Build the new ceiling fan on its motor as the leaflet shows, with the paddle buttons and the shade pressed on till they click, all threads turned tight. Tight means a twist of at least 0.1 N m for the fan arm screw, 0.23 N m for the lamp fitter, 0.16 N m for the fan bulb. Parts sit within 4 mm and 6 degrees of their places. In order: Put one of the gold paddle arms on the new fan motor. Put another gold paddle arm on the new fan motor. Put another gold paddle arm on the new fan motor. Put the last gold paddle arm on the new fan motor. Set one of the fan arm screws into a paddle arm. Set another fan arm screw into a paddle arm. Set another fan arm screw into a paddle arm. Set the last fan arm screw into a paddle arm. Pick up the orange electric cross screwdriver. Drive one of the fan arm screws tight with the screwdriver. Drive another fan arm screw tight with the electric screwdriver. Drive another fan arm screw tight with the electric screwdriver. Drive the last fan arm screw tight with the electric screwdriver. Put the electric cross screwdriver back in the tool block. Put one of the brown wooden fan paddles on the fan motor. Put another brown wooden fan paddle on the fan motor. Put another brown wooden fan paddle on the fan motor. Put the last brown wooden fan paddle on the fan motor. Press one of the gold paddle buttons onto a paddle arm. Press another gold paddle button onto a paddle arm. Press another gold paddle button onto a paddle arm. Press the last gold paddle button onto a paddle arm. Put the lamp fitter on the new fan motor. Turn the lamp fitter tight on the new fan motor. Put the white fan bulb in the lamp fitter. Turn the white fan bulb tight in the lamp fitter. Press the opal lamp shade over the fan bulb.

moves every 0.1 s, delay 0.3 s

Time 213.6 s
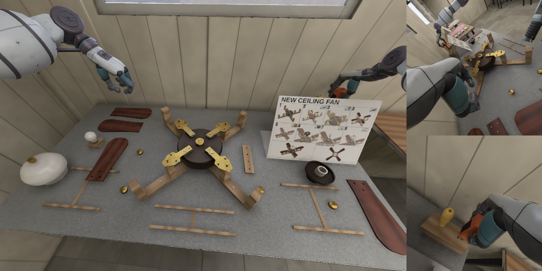C549 R673607414504600500500500600036t521528653i533584654m509586655e645540280 L414586386500600500402500517006t524461633i526422636m509446593e350537293

hold
Lt500502503i499498503m500500502
Lt501513513i499485514m499498518
Lt500530520i500465519m497478546
Lt498544515i502460513m497440555
Lt500537506i505470503m498431538
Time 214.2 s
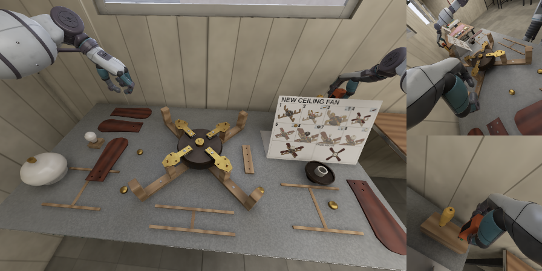C549 R673607414504600500500500600036t522528653i533584654m509586655e645540280 L414586386500600500402500517007t524461633i526421637m509446593e349537293

Lt498522499m500457514
Li503493498m500479500
Lt498503499m500490499
Li500497499
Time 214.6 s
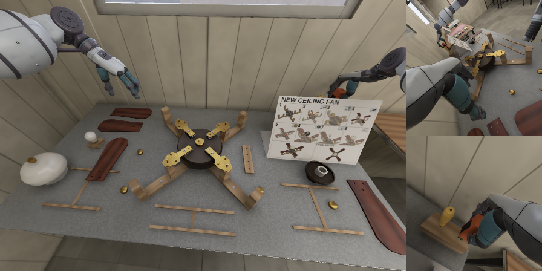C549 R673607414504600500500500600036t522528653i533584654m509586655e645540280 L414586386500600500402500517101t523505654i527377655m505392654e349537293

hold
R501502500t501515497i499494499m500492497 L498503503500497500500t500497501i500503501m500504500
Rt500503500i500499500m500498500 L493512510500490500500t500494501i500507501m500508500
Rt500499500i500501500m500501500 L487522519500481500500t500491501i500510500m500511500
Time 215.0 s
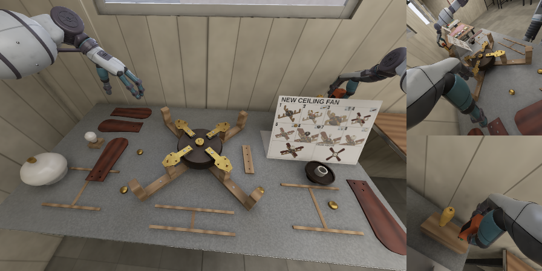C549 R673607414504600500500500600036t522528653i533584654m509586655e645540280 L414586386500600500402500517119t522514652i530372654m505370654e349537293

L481531527500473499500t500490500i500510499m500511500
Rt499500500i500501500m500501500 L477536532500468499500t500490500i500509499m500511500e494506491
R500501500t499500500i500501500m500501500 L475538534501466500500t500490500i500509500m500511500
R500500500500499500500t499497500i500504500m500504500 L476537534501466500500m500505500
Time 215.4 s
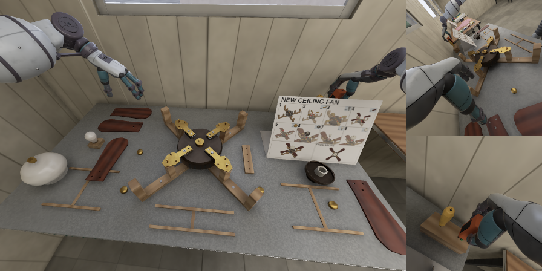C549 R673607414504600500500500600039t522526653i533585655m509586655e645540280 L411591391500600500400500503109t522507653i530379655m505378654e349539292

Rt500494500i500508500m500508500 L476539533501465500500t500494500i500505500m500505500
Rt500491500i500511500m500510500 L476539533502465500500t500498500i500502500m500501500
Rt500495500 L475539533502465500500t500492500i500506500m500503500e501504501
L475538534502466500500t500498500i500501500e505502506
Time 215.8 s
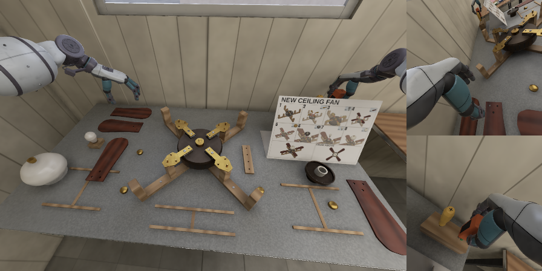C549 R673608414504600500499500600043t521525653i533587655m509589655e645540279 L401607404500600499410500456084t522495653i530391654m505391654e347542290

L476538534502466501500m500501500
R500497501 L477537534502466501500
R500490500 L480534535502469501500
R500481500 L484527533502475501500
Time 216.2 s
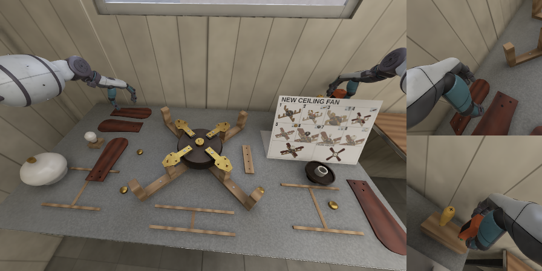C549 R673608414504600500499500600060t521518653i533598655m509598655e645540279 L390623418501600499443500418075t522489653i530396654m505393654e349545292

R500476500 L490518526502483501500
R500476500 L494510518502490502500
R500474499 L497504509
R497472494500497500500 L499501503501499501500
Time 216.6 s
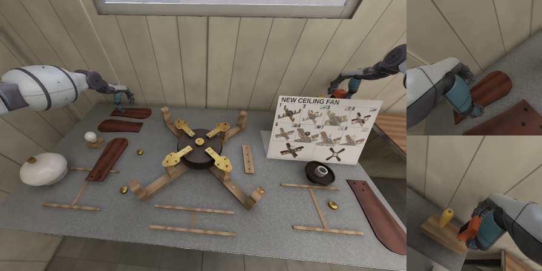C549 R673603414504600500499500600060t521518653i533598655m509599655e645538279 L382638432502600500484500401077t522491653i530394654m506393654e356548300

R490465484500490500500e512482483
R482462472500482501500
R474465460500474501500 L501499499
R469476452499469501500
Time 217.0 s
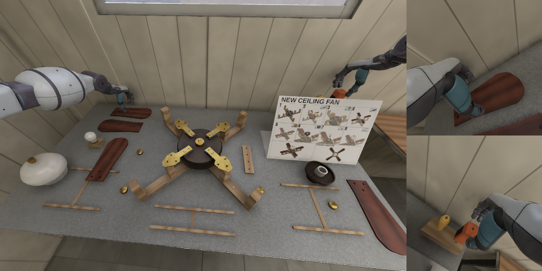C549 R673592413504600500497500600060t521518653i533598655m509599655e647534277 L380640437500600501493501400077t522491653i530394654m506393654e360549304

R466486449499466502500e519501465
R465495448498465502500
R465499448498465502500
R464501448497465502500
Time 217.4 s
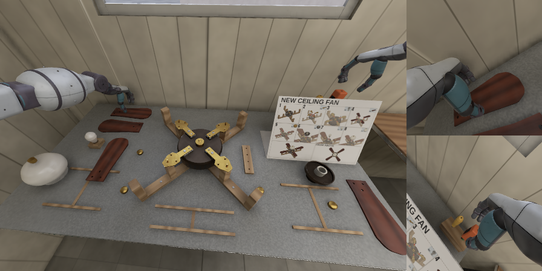C549 R662579398504600502463500593060t521518653i533598655m509599655e656530263 L380641437500600501493501400077t522491653i530394654m506393654e360550305

R464502448497464502500e507505483
R465506450497466502500e506503484
R469514455497470502500e505505487 Le500498501
R475519463497475502500
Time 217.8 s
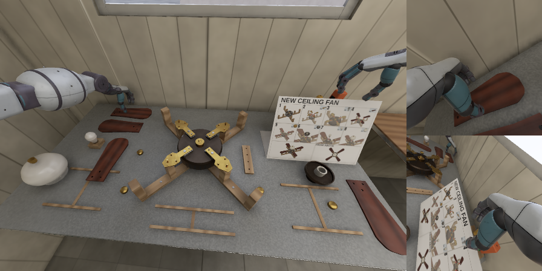C549 R647578375503600502422501563060t521518653i533598655m509599655e662533249 L380641437500600501493501400077t522491653i530394654m506393654e360550304

R483517475498482502500
R490514485498489501500
R495506493
hold
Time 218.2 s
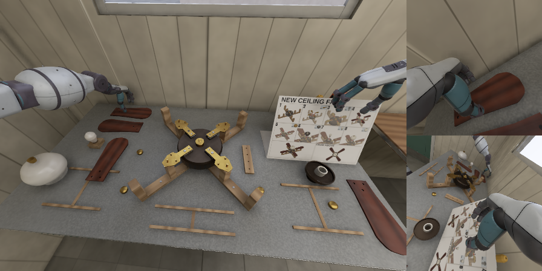C549 R634582356501600502403501524060t521518653i533598655m509599655e665534242 L380640437500600502493502400077t522491653i530394654m506393654e360548305

hold
R500501500
hold
hold
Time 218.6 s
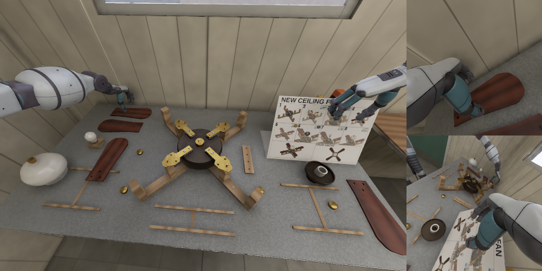C549 R632585351500600501401500514060t521518653i533598655m509599655e665536241 L380640437500600501493501400077t522491653i530394654m506393654e360549304

R500502501
R501503501
R501503501
hold
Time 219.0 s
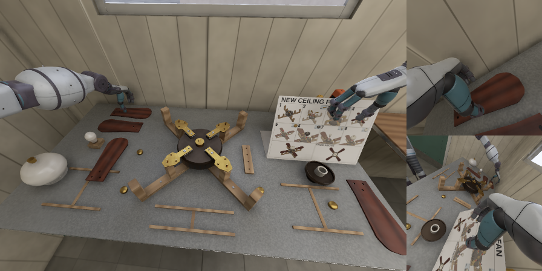C549 R632586351500600500401500514060t521518653i533598655m509599655e665536242 L380640437500600501493501400077t522491653i530394654m506393654e360549304

hold
L500501500
L501509499
L502518498500500501500
L501521498
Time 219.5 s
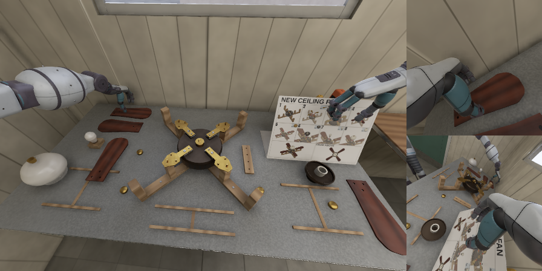C549 R632587352500600500401500514060t521518653i533598655m509599655e665536242 L380640437500600501493501400077t522491653i530394654m506393654e360549304

L500518500
L500514500
L501510500
L500505500500500500500
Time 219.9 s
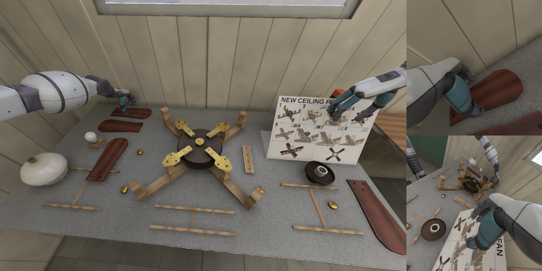C549 R632587352500600500401500514060t521518653i533598655m509599655e665536242 L381646437499600501493501400077t522491653i530394654m506393654e361551305

hold
hold
hold
R500500500 Lt500496500i500504500m500503500
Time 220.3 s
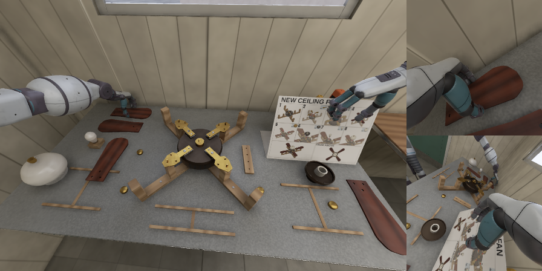C549 R632587352500600500401500514060t521518653i533598655m509599655e665536242 L381650437499600501493501400077t522491653i530394654m506393654e362553306

Lt500495500i500506500m500505500
Lt500494500m500505500
Li500506500m500505500
Lt500495500i500505500m500505500
Lt500495500i500500501m501500500
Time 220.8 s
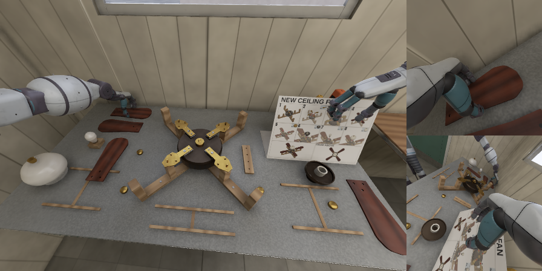C549 R632587352500600500401500514060t521518653i533598655m509599655e665536242 L381650437499600501493501400074t521490653i530396654m506396654e362553306

Lt500495500m500499500
Lt500494500i500499500
Lt500499500
Lt501488499i500508499m500505499
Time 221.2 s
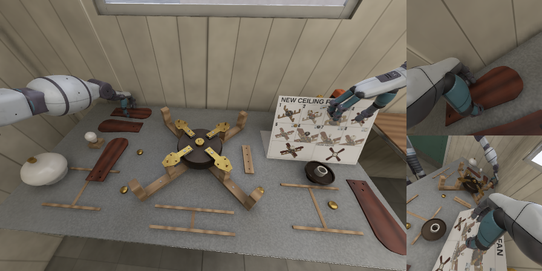C549 R632587352500600500401500514060t521518653i533598655m509599655e665536242 L380650437499600501493501400068t521487653i530400655m506398655e362553306

Lt502475497i500516498m500509498
Lt502465494i500523497m500512498
hold
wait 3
L500501500
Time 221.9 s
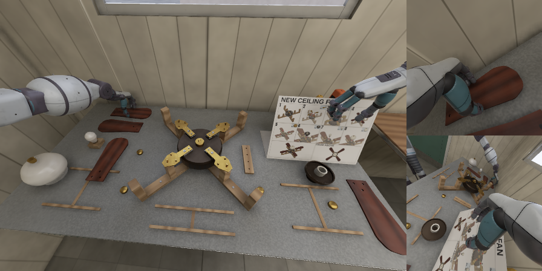C549 R632587352500600500401500514060t521518653i533598655m509599655e665536242 L381650437499600501493501400067t521486653i530400655m505398654e362553306

L500497500
L501486499e496490498
L504474497500500500500
L516463492500498500500
L529459486499496500500
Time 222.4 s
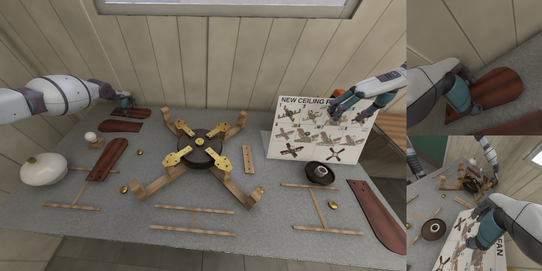C549 R632587352500600500401500514060t521518653i533598655m509599655e665536242 L381649436499600501493501400067t518486653i530400655m506397654e362553306

L541458485499495500500
L547460486499494500500e496480497
L550462487500493500500e500480501
L551464487499493500500
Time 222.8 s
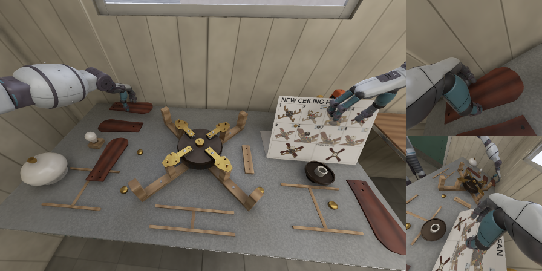C549 R632587352500600500401500514060t521518653i533598655m509599655e665536242 L389634433499600501497501400067t518486653i530400655m506397654e358545302

L554470485499493500500
L557479484499492500500e513492514
L560488484499492500500e517493517
L562494484499492500500e522496522
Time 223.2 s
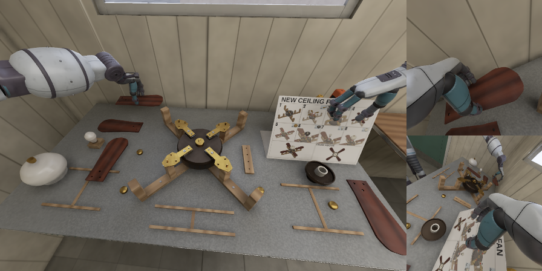C549 R632586352500600500401500514060t521518653i533598655m509599655e665536242 L410618427499600501507501400067t518486653i530400655m506397654e357538302

Re500499501 L563497484499492500500e526496524
L562498483499491500500e530496526
L562494484500491500500e532495526
L562498482499492501500e537499528
